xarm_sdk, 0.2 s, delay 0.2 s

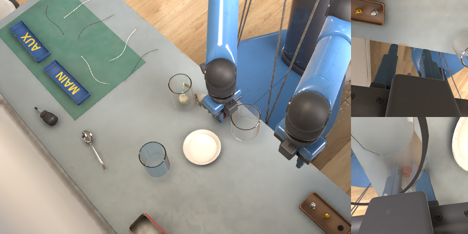R 448 123 12, 0 0 -100, 100 -7 0, 20. L 460 370 180, 0 0 -100, 0 -100 0, 35. Camera 813 534 1161, -21 -39 -90, -74 66 -12
right.set_servo_cartesian([447.6, 123.0, 12.0, -180.0, 0.0, 86.2])
right.set_gripper_position(177)
left.set_servo_cartesian([459.7, 369.6, 180.1, -179.9, 0.0, 0.0])
left.set_gripper_position(319)

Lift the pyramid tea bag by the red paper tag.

right.set_servo_cartesian([447.9, 119.8, 25.5, -179.9, -0.1, 86.2])
right.set_gripper_position(170)
left.set_servo_cartesian([459.7, 369.6, 180.0, -179.9, 0.0, 0.0])
